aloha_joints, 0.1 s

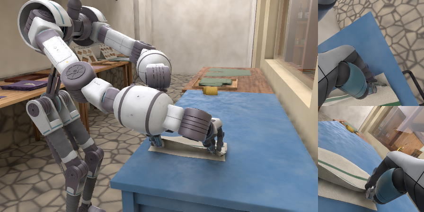R joints 77 35 -42 34 116 -78 -97, 874 -372 860, 17 38 -91, 24 88 42, 0, tips 22 47 154, 31 66 155, 6 61 155. L joints 91 -20 -86 47 68 -77 -15, 657 -371 862, -2 50 -87, -14 86 50, 0, tips 21 -46 154, 30 -64 155, 6 -61 155. Torso joints 497. Base. Camera 929 -1255 1272, -27 92 -28, 96 28 -2
[1.596, -0.351, -1.507, 0.822, 1.194, -1.351, -0.262, 0.00, 0.021, -0.046, 0.154, 0.030, -0.064, 0.155, 0.006, -0.061, 0.155, 1.347, 0.606, -0.738, 0.593, 2.027, -1.363, -1.698, 0.00, 0.022, 0.047, 0.154, 0.031, 0.066, 0.155, 0.006, 0.061, 0.155, 0.497, 0.000, 0.000, 0.000]

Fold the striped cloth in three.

[1.579, -0.362, -1.511, 0.799, 1.182, -1.328, -0.272, 0.00, 0.023, -0.056, 0.150, 0.030, -0.063, 0.154, 0.006, -0.063, 0.154, 1.331, 0.610, -0.733, 0.600, 2.017, -1.340, -1.708, 0.00, 0.022, 0.057, 0.150, 0.030, 0.062, 0.152, 0.006, 0.062, 0.153, 0.497, 0.000, 0.000, 0.000]
